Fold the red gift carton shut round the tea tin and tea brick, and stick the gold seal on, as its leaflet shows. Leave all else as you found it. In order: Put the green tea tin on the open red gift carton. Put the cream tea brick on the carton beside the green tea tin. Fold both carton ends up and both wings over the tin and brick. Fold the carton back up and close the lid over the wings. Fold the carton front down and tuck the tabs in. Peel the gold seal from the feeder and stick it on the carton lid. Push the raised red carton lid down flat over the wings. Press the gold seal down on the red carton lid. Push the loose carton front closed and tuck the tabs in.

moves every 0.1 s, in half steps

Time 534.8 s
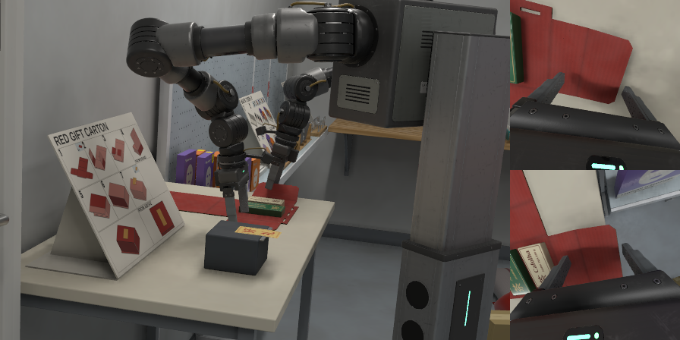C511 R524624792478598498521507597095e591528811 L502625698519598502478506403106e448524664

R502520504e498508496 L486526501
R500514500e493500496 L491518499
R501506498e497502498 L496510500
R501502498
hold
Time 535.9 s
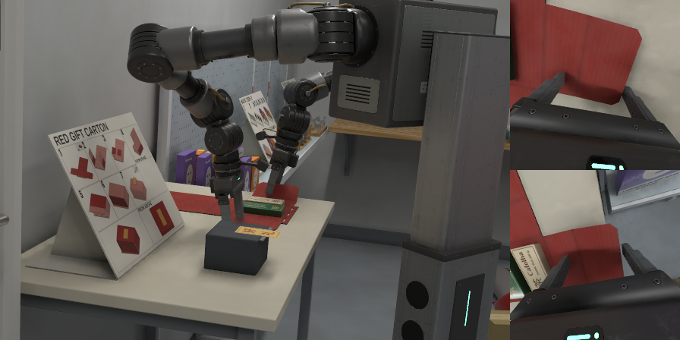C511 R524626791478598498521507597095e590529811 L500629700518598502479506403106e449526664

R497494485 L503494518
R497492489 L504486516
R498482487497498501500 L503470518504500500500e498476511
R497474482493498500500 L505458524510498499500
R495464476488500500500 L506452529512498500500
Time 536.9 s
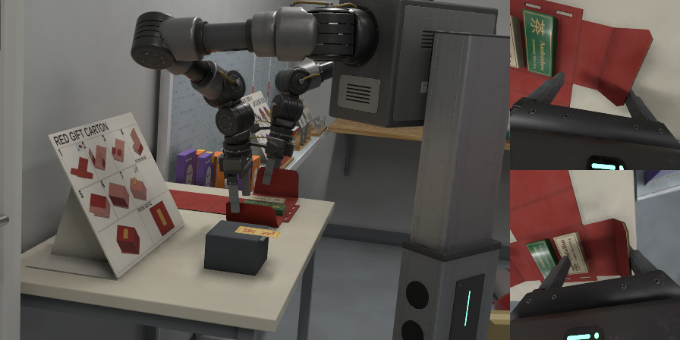C511 R521619778485598487521516596095e584525807 L503619714513598513479516403106e449520672

R495544476491498492500 L505546524506500506500
R496540479491498495500 L504540521505500503500
R496526484494500499500 L504526521
R497512485e491504492 L504512516
R498510483e496504495 L503504515
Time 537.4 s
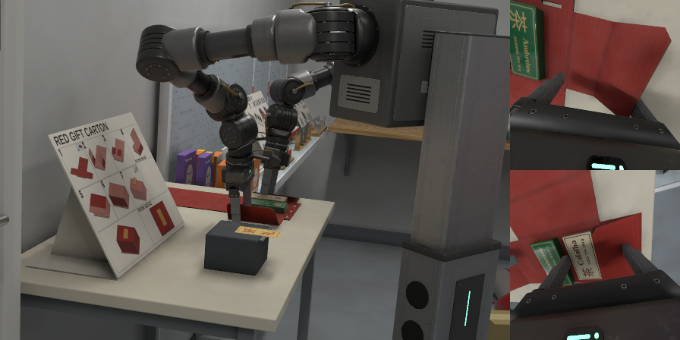C511 R520625775488598484521518596096e580530803 L504626718510598515479517404107e451527676

R498510483
hold
L499502502
hold
hold
hold
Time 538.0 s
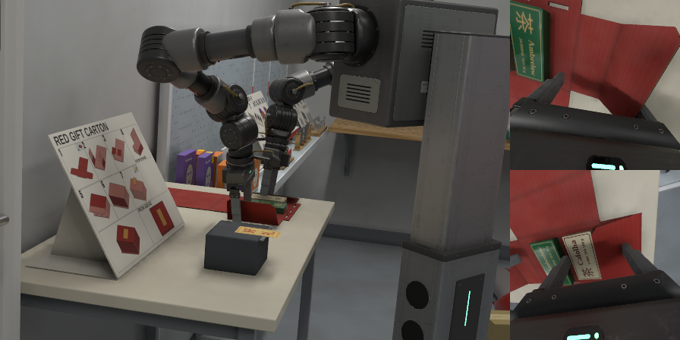C511 R520625774489598484521518596095e580530802 L504626719511598516479518404106e452527677

R500500496 L499496497500500500495
R502490501 L497494494500500500490
R503480511 L496492491e495490493
R504476521497502501500 L499492490500500500484e496488495
R508480530 L500490493
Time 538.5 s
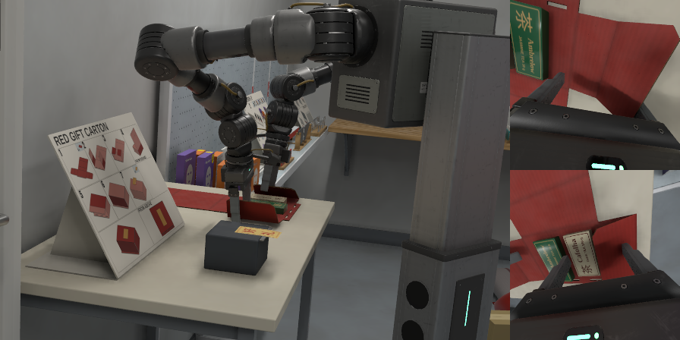C511 R520622775488598482521520596095e582528805 L503625717511598516479518404106e451525676

R510486538498500499496 L500490493500500500478
R509492544 L498492492
R508496546500500500493 L496492491500500500488
R510502547502500501500 L496492491
R511506548503500499496 L498492492500502500497
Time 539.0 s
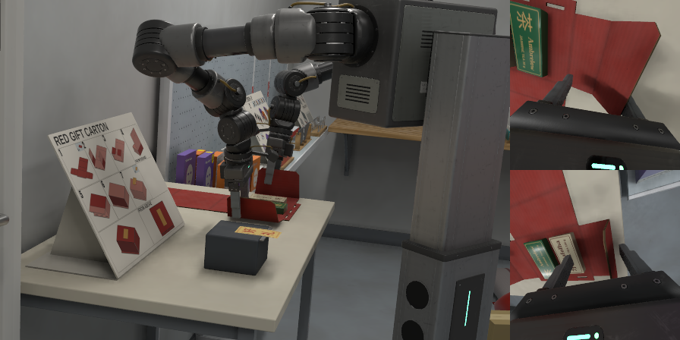C511 R523620787488598482521520596085e586526809 L503623715511598517479519404078e450524674

R510506543 L500492493
R507504536 L499494495
R505502524502500501500 L499496495
R503502511
R502500504
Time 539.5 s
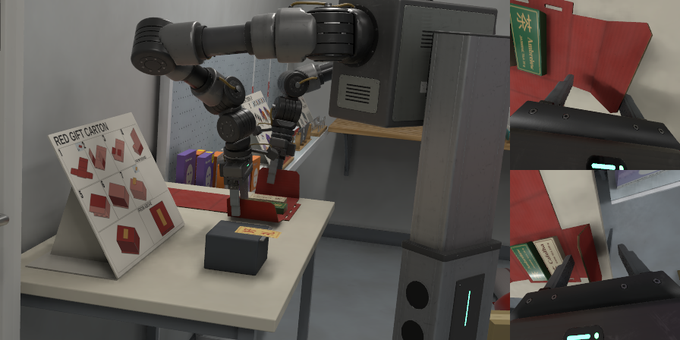C511 R525621795489598483521519596081e588526810 L502621714511598516478519404075e450523672

hold
R500500500
hold
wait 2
R501500498503500499484 L500498500500500500493
R499500497508500498468 L500498500500500500488
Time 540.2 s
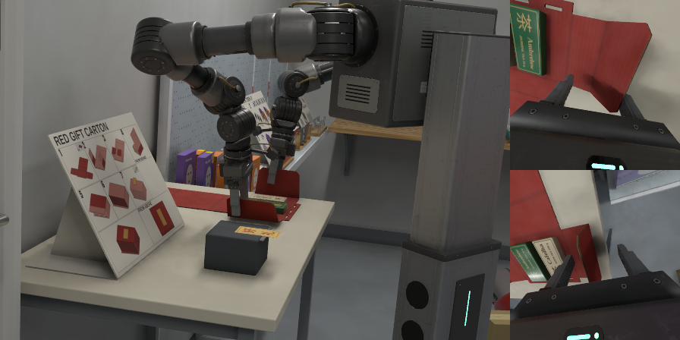C511 R525621795489598484521518596073e588526810 L502621714511598516478518404070e450522672

R499500497510500499500
R500498496510500499462 L501500498500500500492
R500498496511500497500e484488491
R500500496513502498473 L500500500500500500486
R499500497513502498500
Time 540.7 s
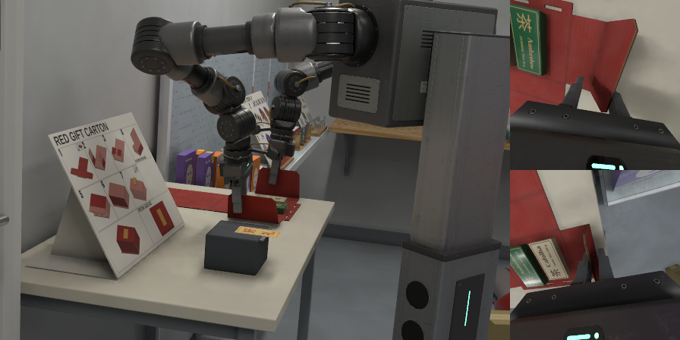C511 R525621793491599495522507597009e585524808 L502621714511598516478519404042e450522672

R500500496509500496500
hold
R500500500503500499500
hold
R500500500500500500491 L500500500500500500483
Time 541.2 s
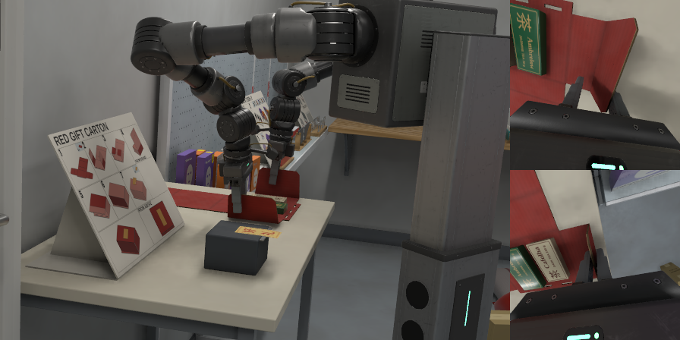C511 R525621793492600498522503597009e583523807 L502621714511598516478519404042e450522672

hold
hold
hold
hold
hold
L502500501500500500475
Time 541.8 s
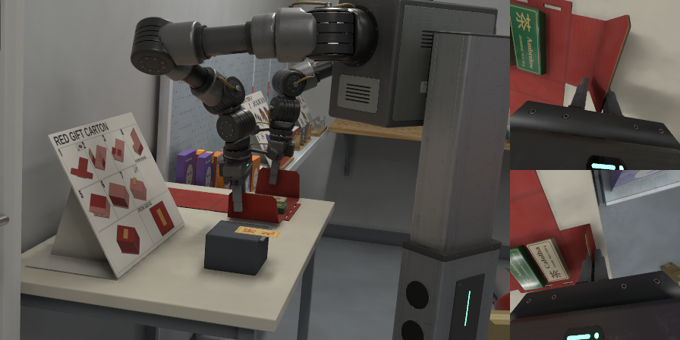C511 R525621793492600498522503597002e583523806 L502621714511598517478519404025e450522672

hold
hold
L500502496500500500500
hold
hold
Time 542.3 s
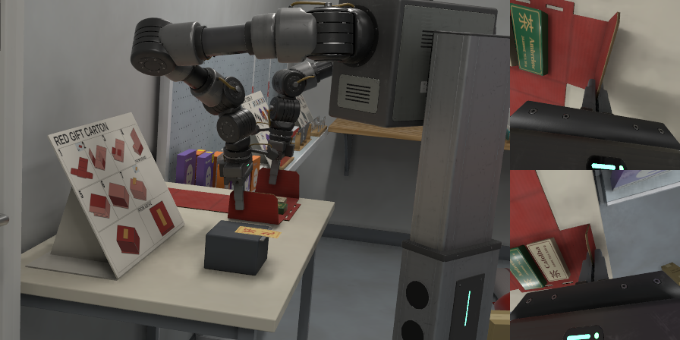C511 R524621793492600497522504597002e583523807 L502621714511598518478520404002e449523671

hold
R501488498507500500500 L501492503495500501500
R500478493511500497500 L501484505490500501500
R498470487500500500500 L501476503490500501500
R497470485481500505500 L500474500492500502500
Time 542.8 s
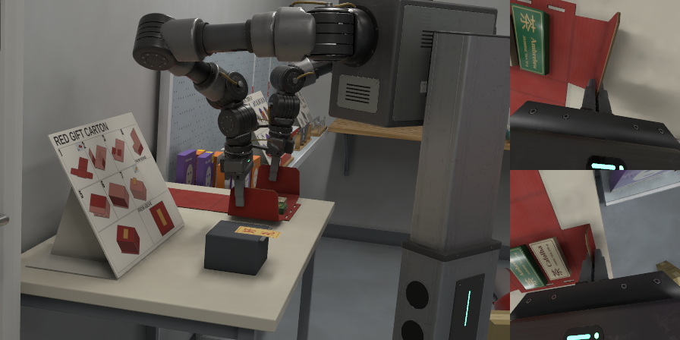C511 R524617791493600501522500597002e581521806 L502618714510599512478514403002e450519676

R498472480470498508500 L501474498492500502500
R497476477465500508500 L503476499492500502500
R495480476464500507500 L502478501492500502500
R495484476464500507500 L499480502492500502500
R494488478463500509500 L498484503492500502500
